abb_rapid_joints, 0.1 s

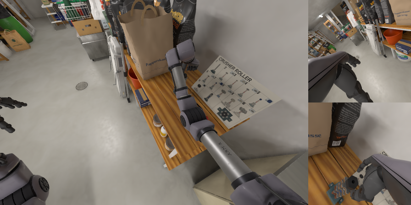R joints 59 6 63 -29 -101 50, 661 -418 228, 0 0 -100, 41 -91 0, 34, tips 15 13 124, 23 80 125, 5 44 74, -11 40 66, -27 38 60. L joints 54 27 96 28 -113 3, 593 425 311, 0 0 -100, -100 0 0, 96, tips 15 12 123, 26 -105 124, 5 -106 125, -16 -106 122, -40 -102 103. Torso joints 801. Base. Camera 226 -25 682, 52 -20 -83, -36 -93 0
T_ROB_R: MoveAbsJ [59.2,6.1,63.0,-29.4,-101.2,49.7], vmax, fine, tool0;
T_ROB_R: g_MoveTo 34.4;
T_ROB_R: Set_thumb [15.3,12.5,124.2];
T_ROB_R: Set_index [23.5,80.1,125.4];
T_ROB_R: Set_middle [5.0,43.6,74.5];
T_ROB_R: Set_ring [-11.3,40.1,66.1];
T_ROB_R: Set_little [-27.1,38.0,59.7];
T_ROB_L: MoveAbsJ [54.4,26.9,96.2,28.0,-112.9,3.1], vmax, fine, tool0;
T_ROB_L: g_MoveTo 96.0;
T_ROB_L: Set_thumb [15.0,12.0,123.1];
T_ROB_L: Set_index [25.9,-105.4,124.4];
T_ROB_L: Set_middle [5.0,-106.2,125.3];
T_ROB_L: Set_ring [-16.1,-106.3,121.7];
T_ROB_L: Set_little [-39.7,-102.0,103.2];
Set_torso [801.1];
Set_base [0.0,0.0,0.0];

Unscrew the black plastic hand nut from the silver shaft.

T_ROB_R: MoveAbsJ [57.2,6.2,63.2,-29.0,-99.7,50.8], vmax, fine, tool0;
T_ROB_R: g_MoveTo 28.4;
T_ROB_R: Set_thumb [15.3,17.5,124.2];
T_ROB_R: Set_index [23.5,75.1,125.4];
T_ROB_R: Set_middle [5.0,43.6,73.5];
T_ROB_R: Set_ring [-11.3,40.1,66.8];
T_ROB_R: Set_little [-26.9,38.2,59.8];
Set_base [0.2,-0.1,0.0];
